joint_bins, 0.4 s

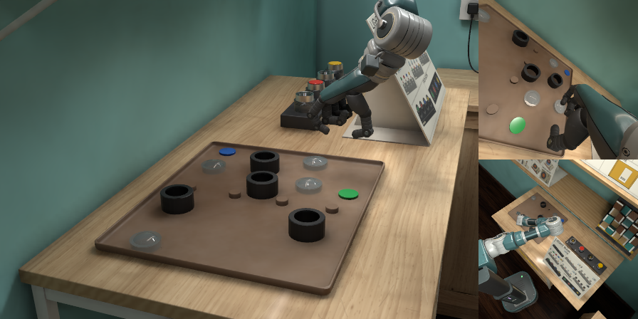R joints 50 106 -83 140 44 -85 129, 249 -440 93, -6 2 -100, 12 -99 -3, 28, tips 16 17 107, 16 77 107, 6 43 74, -10 40 66, -21 39 59. Torso joints 778. Base. Camera 1167 64 494, -71 -58 -39, -62 78 -3

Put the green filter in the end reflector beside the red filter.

118 133 123 133 95 162 97 73 128 128 128 128 128 128 128 128 128 128 128 128 128 128 128 128 128 128 128
